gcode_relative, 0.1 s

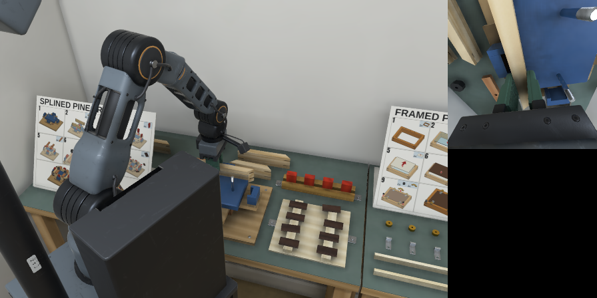R 106 -413 114, 0 0 -100, -38 92 0, 17. Base. Camera -544 239 882, 54 -58 -61, -75 -66 -4

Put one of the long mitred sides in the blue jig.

G91 G1 X-0.2 Y0.0 Z-1.5 A0.0 B0.0 C0.0 S32.5
